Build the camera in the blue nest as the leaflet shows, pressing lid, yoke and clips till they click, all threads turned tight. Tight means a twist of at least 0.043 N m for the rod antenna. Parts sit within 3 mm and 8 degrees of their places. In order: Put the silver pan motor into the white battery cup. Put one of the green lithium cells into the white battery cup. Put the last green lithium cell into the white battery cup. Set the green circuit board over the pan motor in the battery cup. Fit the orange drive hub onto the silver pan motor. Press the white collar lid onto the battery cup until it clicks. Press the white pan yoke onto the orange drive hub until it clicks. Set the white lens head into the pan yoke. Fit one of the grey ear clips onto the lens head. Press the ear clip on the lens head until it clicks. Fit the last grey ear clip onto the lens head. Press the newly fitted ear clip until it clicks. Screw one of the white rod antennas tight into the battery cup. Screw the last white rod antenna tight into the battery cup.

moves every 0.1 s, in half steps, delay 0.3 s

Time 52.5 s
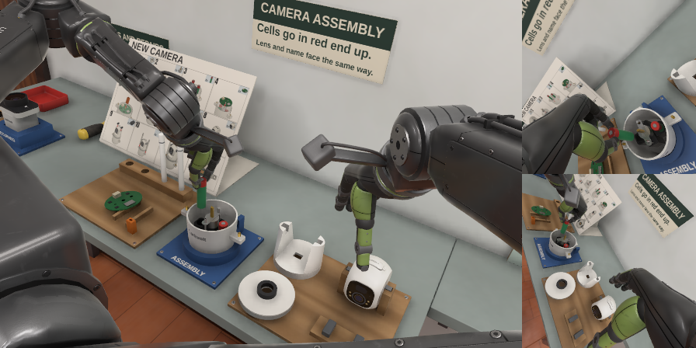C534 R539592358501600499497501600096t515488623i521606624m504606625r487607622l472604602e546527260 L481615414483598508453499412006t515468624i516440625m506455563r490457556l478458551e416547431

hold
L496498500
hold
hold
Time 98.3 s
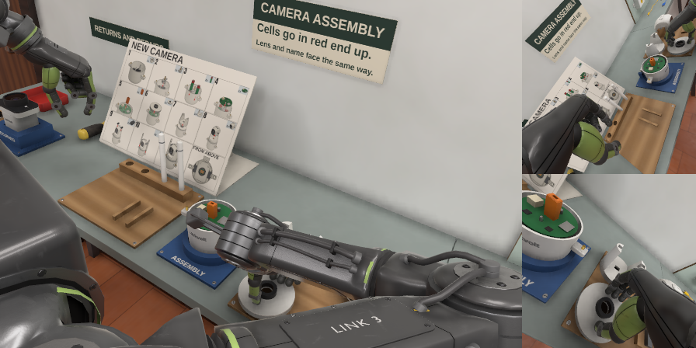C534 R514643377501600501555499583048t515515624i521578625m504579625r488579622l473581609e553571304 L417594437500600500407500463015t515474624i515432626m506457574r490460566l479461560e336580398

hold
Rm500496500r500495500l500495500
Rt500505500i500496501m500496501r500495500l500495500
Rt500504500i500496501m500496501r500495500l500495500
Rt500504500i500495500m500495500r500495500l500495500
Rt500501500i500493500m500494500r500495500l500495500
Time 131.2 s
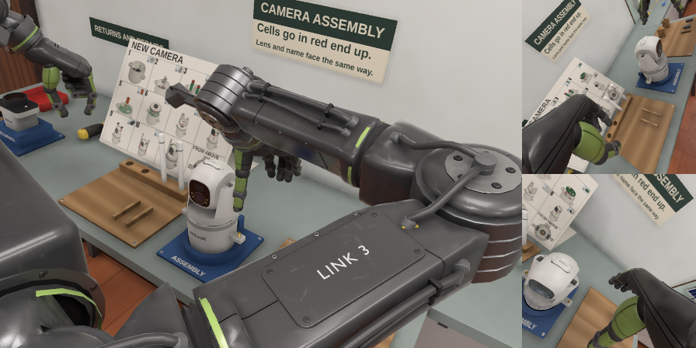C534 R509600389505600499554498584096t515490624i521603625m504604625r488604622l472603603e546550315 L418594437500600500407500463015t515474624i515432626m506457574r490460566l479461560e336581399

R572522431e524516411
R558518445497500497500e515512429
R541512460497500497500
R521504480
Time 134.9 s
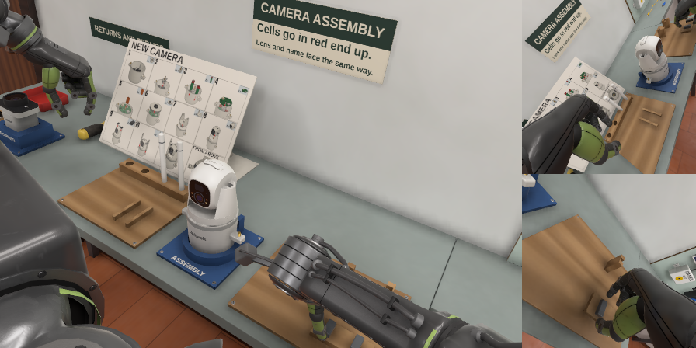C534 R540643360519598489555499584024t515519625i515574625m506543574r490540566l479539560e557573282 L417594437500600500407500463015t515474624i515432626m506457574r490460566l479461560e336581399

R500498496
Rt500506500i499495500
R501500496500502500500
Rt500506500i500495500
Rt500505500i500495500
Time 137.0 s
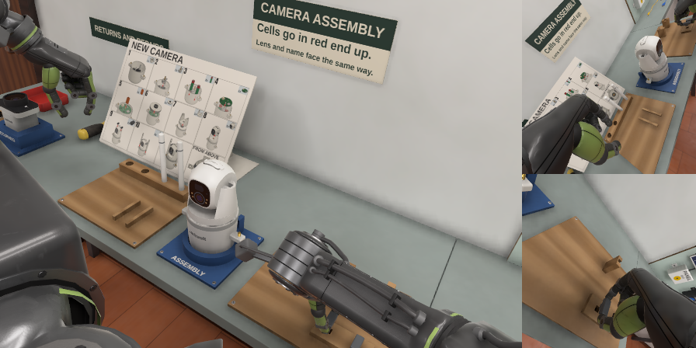C534 R540640360518598489555499583013t515527624i516567625m507543566r490541559l479540553e557572282 L417594437500600500407500463015t515474624i515432626m506457574r490460566l479461560e336581399

hold
R498496499
R487478510m500501499r499501499l500501499
R476458523
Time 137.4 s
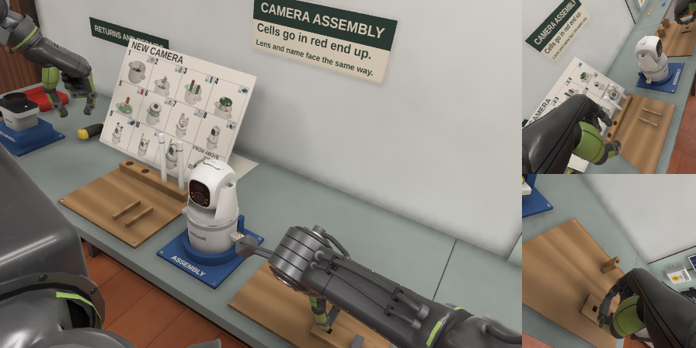C534 R540639360519598489555499583013t515527624i516567625m507544563r490542557l478541552e558570282 L417594437500600500407500463015t515474624i515432626m506457574r490460566l479461560e337581399

R463438535
R453424544501502498500
R450418547e486456570
R449416549e482452568
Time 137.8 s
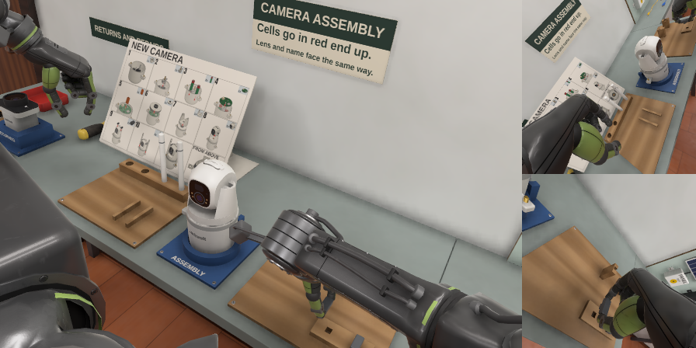C534 R537633364518598489556499583014t516527624i516567625m506545562r490542556l478542551e557568285 L418594437500600500407500463015t515474624i515432626m506457574r490460566l479461560e337581399

R450416547e476456568
R450418547e473456565
R449420549e467454564
R444424551502500501500e459454566
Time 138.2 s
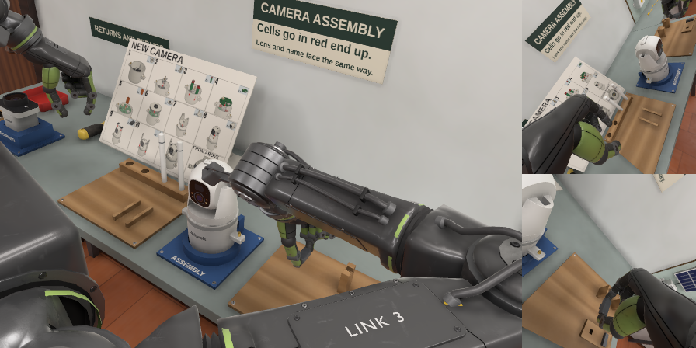C534 R526615375519598489556498583014t516527624i516567625m506545562r490542556l478542551e554560300 L417594437500600500407500463015t515474624i515432626m506457574r490460566l479461560e336581399

R438434555
R432444559
R424462563
R420476563
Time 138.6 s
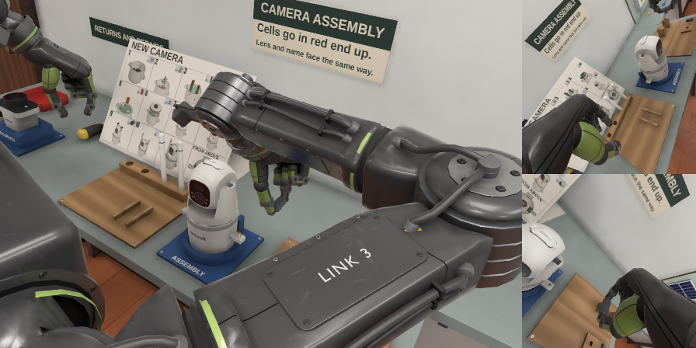C534 R514599386519598490556498583014t516527624i516567625m506545562r490542556l478542551e547550314 L417594437500600500407500463015t515474624i515432626m506457574r490460566l479461560e336581399

R417488564e422490575
R418494563500498500500e418492569
R419500561e419500561
R426506557503498499500
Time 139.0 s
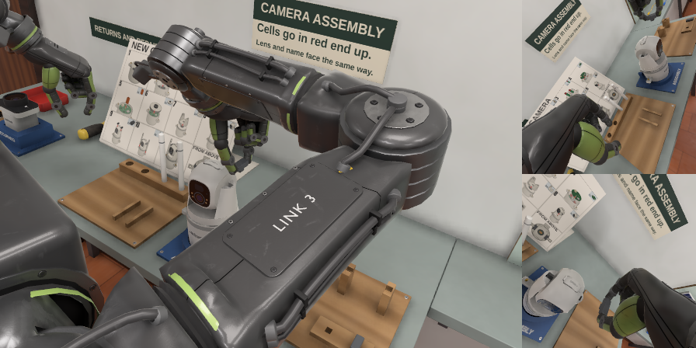C534 R497592401518598489556499583014t516527624i516567625m506545562r490542556l478542551e534545331 L417594437500600500407500463015t515474624i515432626m506457574r490460566l479461560e336581399

R449526538
R474542518
R492544503
R501538498
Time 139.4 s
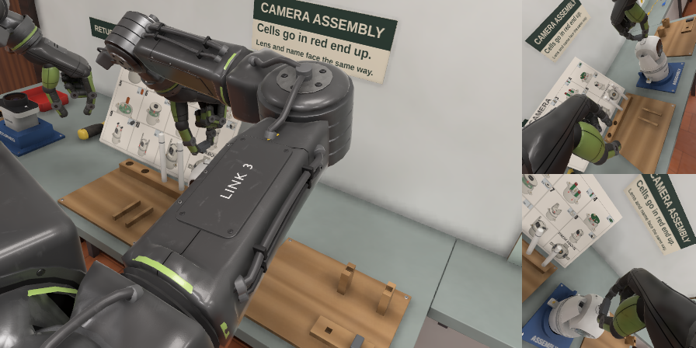C534 R480593414519598489555499583014t516527624i516567625m506545562r490543556l478542551e516545344 L417594437500600500407500463015t515474624i515432626m506457574r490460566l479461560e336581399

R501522496
hold
hold
hold
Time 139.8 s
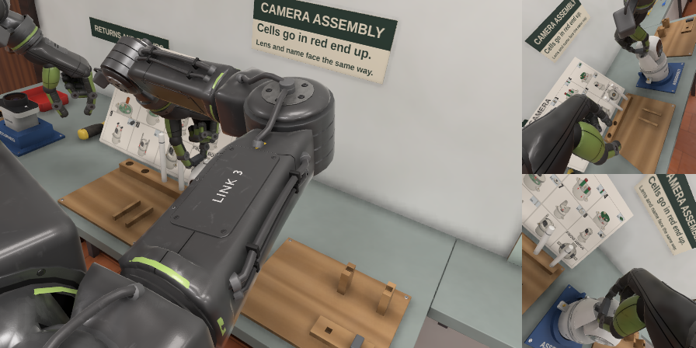C534 R478603416519598489555498583014t516527624i516567625m506545562r490543556l478542551e513550347 L418594437500600500407500463015t515474624i515432626m506457574r490460566l479461560e337580399

R501498496499500502500
hold
R501500496
R500502496
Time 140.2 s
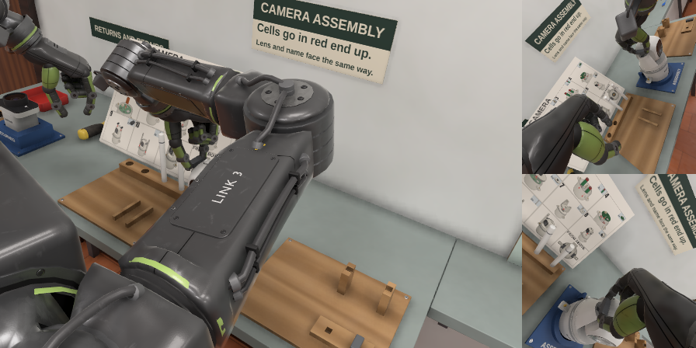C534 R478603416519598490555498583014t516527624i516567625m506545562r490543556l478542551e513551347 L417594437500600500407500463015t515474624i515432626m506457574r490460566l479461560e336581399

R500504496
R499506497
R499506497
R501504496
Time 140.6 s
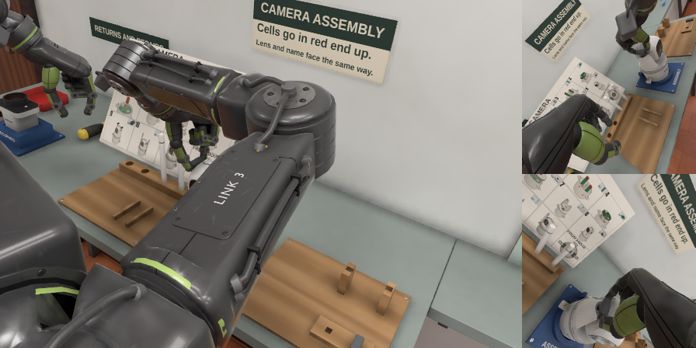C534 R478603416518598489555499583014t516527624i516567625m506545562r490543556l478542551e513551347 L418594437500600500407500463015t515474624i515432626m506457574r490460566l479461560e336580399

R501502496
R501504496
R499502497
hold
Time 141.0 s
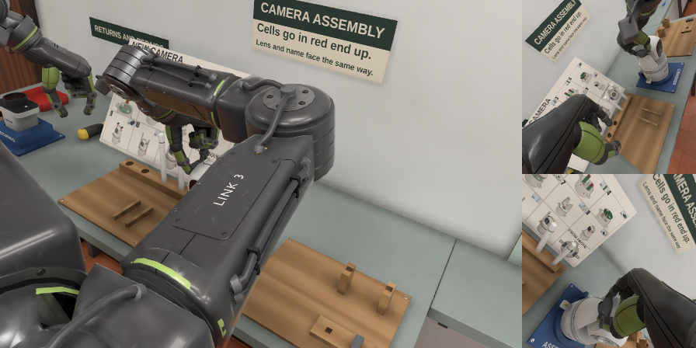C534 R478605416518598489555499583014t516527624i516567625m506545562r490543556l478542551e513552347 L417594437500600500407500463015t515474624i515432626m506457574r490460566l479461560e336581399

hold
hold
Rt500506499i500494499
Rt499500500i500499500
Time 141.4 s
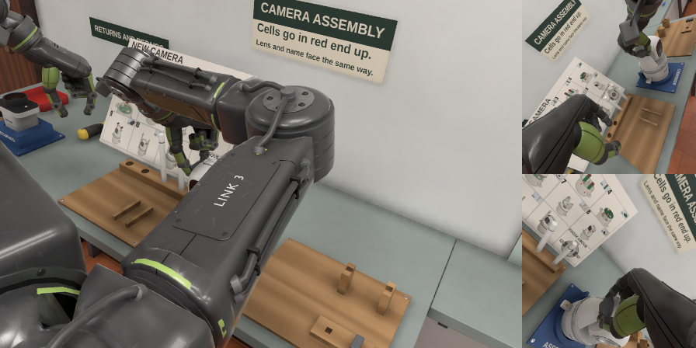C534 R478606416518598489555499583014t516527624i515567625m506545562r490543556l478542551e513553348 L417594437500600500407500463015t515474624i515432626m506457574r490460566l479461560e336581399

Rt500498500i500502500
Rt500496500i500504500
Rt500494500i500506500m500499503r500499502l500499501
Rm500499506r500498506l501497503
Rt500497500r500499505l500499504
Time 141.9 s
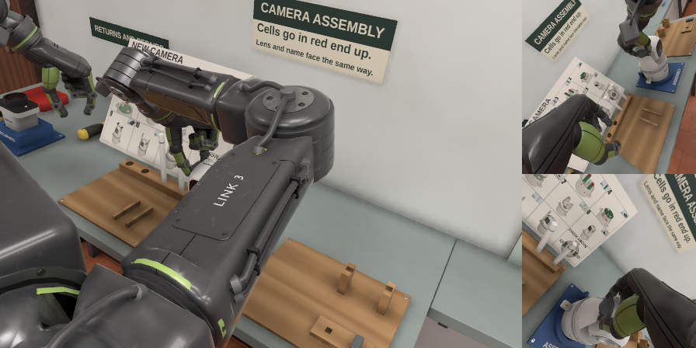C534 R478606416518598489555499583017t515525624i515569625m506545562r490543556l478542551e513553348 L417594437500600500407500463015t515474624i515432626m506457574r490460566l479461560e336581399

Rm500500506r500499503l501498504
Rm500500506r500500502l501499506
Rr500500502
R501492496m500500503r500500502
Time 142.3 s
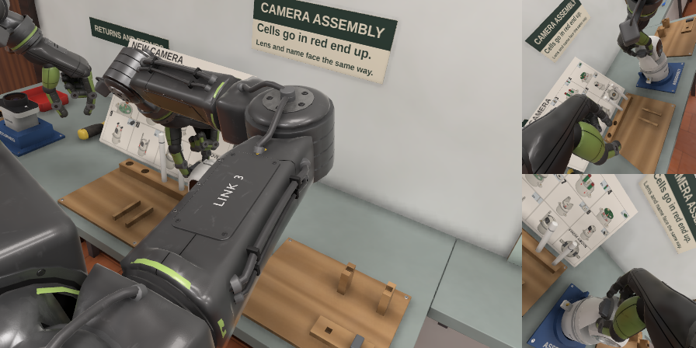C534 R478606416518598489555499583024t515520624i515574626m506544568r490541561l478540554e513553348 L417594437500600500407500463015t515474624i515432626m506457574r490460566l479461560e336581399

R500482496m500500502r500500502
R500476496r500500502
R499476497r500500502
R501482498r500500502
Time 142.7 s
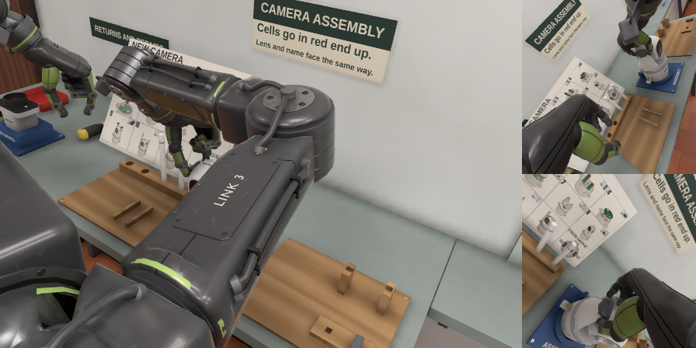C534 R478605416518598489555499583024t515520624i515574626m506544573r490541563l479539559e513553348 L417594437500600500407500463015t515474624i515432626m506457574r490460566l479461560e336581399

Re493490502
hold
R500498496
hold
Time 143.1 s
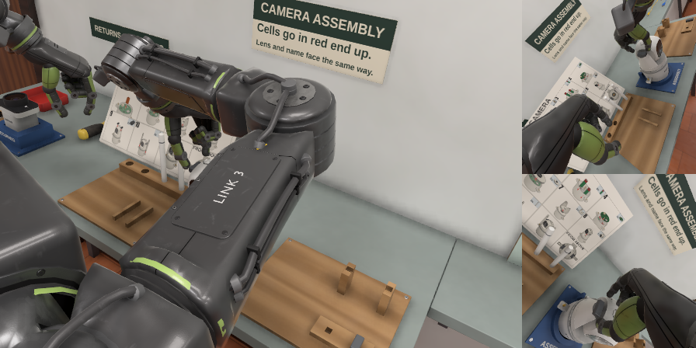C534 R478601416518598489555499583024t515520624i515574626m506544574r490541565l479539559e513551347 L417594437500600500407500463015t515474624i515432626m506457574r490460566l479461560e336580399

hold
hold
R501498496503498503500t500505500i500495500
R501498496504498506500
R501498496505500508500i500495500
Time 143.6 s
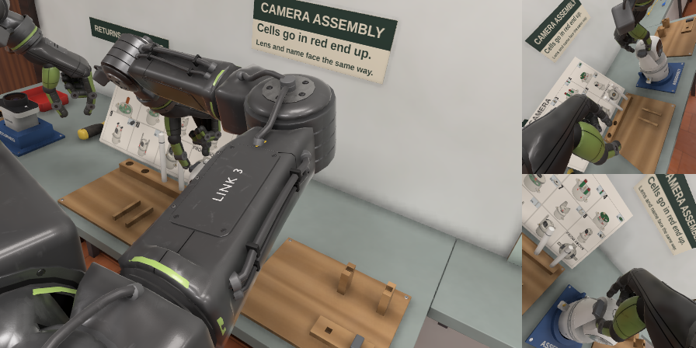C534 R478601416518598489555499583024t515520624i515574626m506544574r490541566l479539559e513550347 L417594437500600500407500463015t515474624i515432626m506457574r490460566l479461560e336580399

R503498497505500508500t500504500i500494500
R503498497505500508500t500504500i500494500
R501498496505498508500i500494500
R502500494505498508500t500504500i500494500
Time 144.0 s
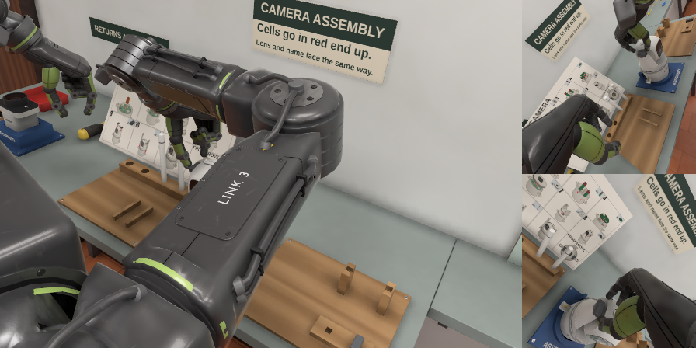C534 R478601416515599492555499584017t515524624i515570626m507544574r490541566l479539559e515550346 L417594437500600500407500463015t515474624i515432626m506457574r490460566l479461560e336580399

R502500494505500508500t500504500i501494500
R501498496505500508500t500504500i501494500
R501498496506500507500t500504500i501495500
R501498496506500507500t500504500
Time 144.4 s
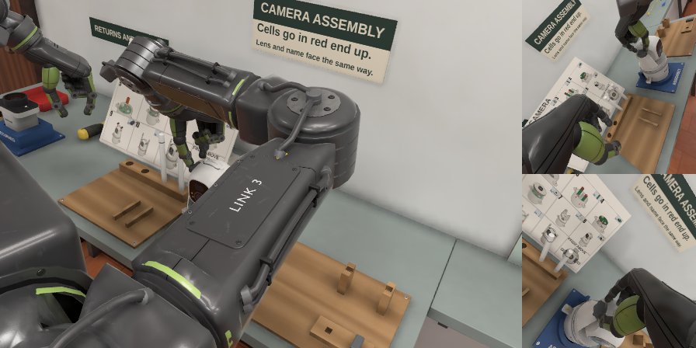C534 R479601416508600496554499584010t515528624i515563626m507544574r490541566l479539559e519552344 L417594437500600500407500463015t515474624i515432626m506457574r490460566l479461560e336580399

R501498496503500508500t500504500
R501498496502500505500t500504500
R501500496t500503499i500496499
R500504496t500507498i501492497m500500498r500500498l500501499
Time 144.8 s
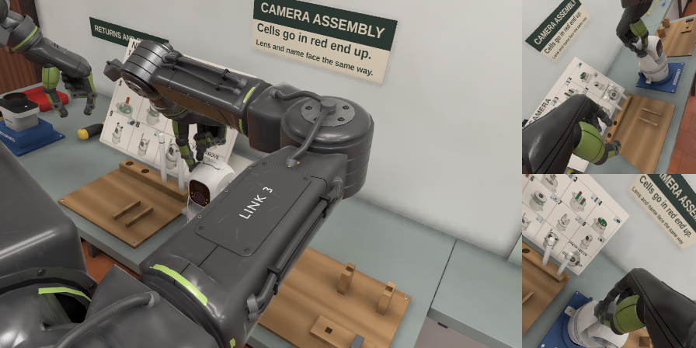C534 R479601416503600500554499584002t515533624i516557626m507544574r490541566l479539559e522553343 L417594437500600500407500463015t515474624i515432626m506457574r490460566l479461560e336581399

R499508497t500501500i499500500m500499500r500500501l500500501
R499510497i499503501r500500501l500500501
R501510498m500500501l500500501
R501516496i499504501
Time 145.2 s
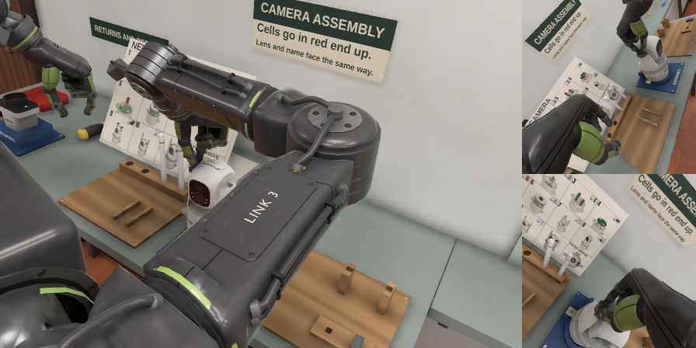C534 R479602415501600501554499584000t516538624i517553625m507544574r490541565l479539559e523554342 L417594437500600500407500463015t515474624i515432626m506457574r490460566l479461560e336581399

R501524496t499498501
R502530494i499505501
R504534495i499506501
R506536496
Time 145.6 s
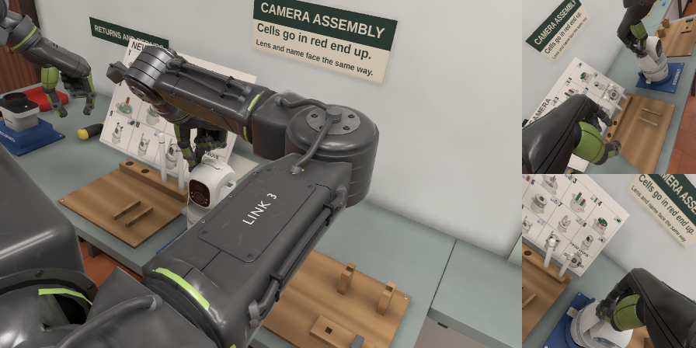C534 R478603416500600502554498584000t516539624i517553625m507544574r490541566l478539560e523555342 L417594437500600500407500463015t515474624i515432626m506457574r490460566l479461560e336580399

R506540496i499506502
Rt499498501i499504501
R508538497t500504499i500497499m500500499r500500499l501500499
R508528497t501509497i502492497m500500497r500500497l501500497
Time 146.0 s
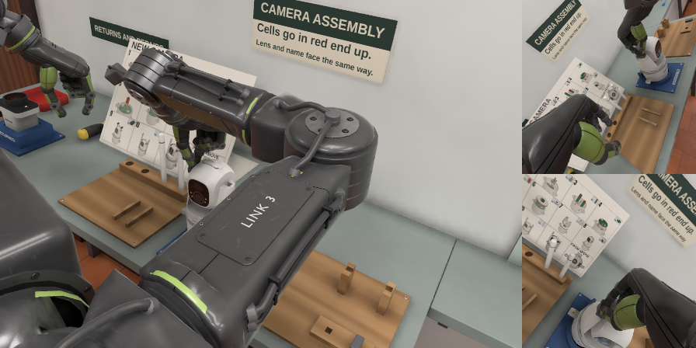C534 R478603416500600503554497584000t516540624i516554624m507544574r490541566l478539560e523556342 L417593436500600500407500463015t515474624i515432626m506457574r490460566l479461560e336580399

R508518497t501512496i502489496
R508506497m500500497r500500497e497496501
R508496497m500500497r500500497l501500497e498488499
R505494498m500500497
